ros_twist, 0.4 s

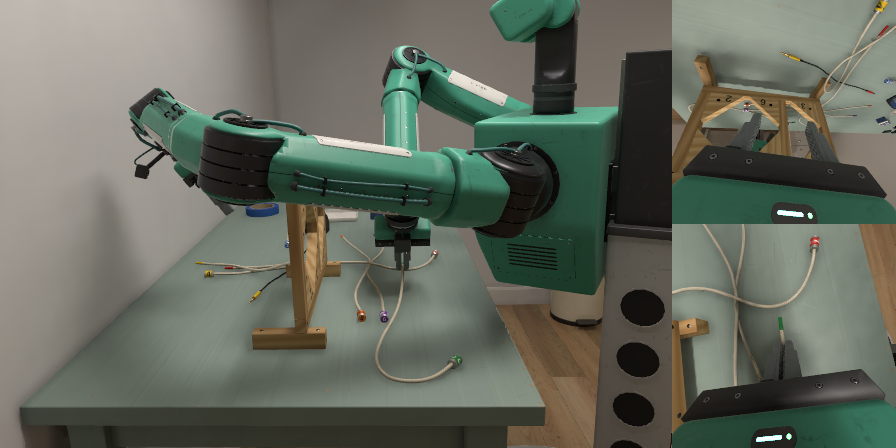R 338 59 849, 22 -42 -88, -89 -46 0, 4. L 580 314 1023, -36 -42 -83, 56 -81 17, 65. Base. Camera -179 1101 1243, 53 -81 -25, -84 -54 -5

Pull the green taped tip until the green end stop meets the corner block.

right_twist: {linear: {x: 0.017, y: 0.045, z: 0.072}, angular: {x: -0.02, y: -0.09, z: 0.63}}
right_gripper: {position: 0.000}
left_twist: {linear: {x: -0.058, y: -0.034, z: -0.155}, angular: {x: -0.53, y: 0.11, z: -0.34}}
left_gripper: {position: 0.047}
cmd_vel: {linear: {x: 0.000, y: 0.000}, angular: {z: 0.000}}
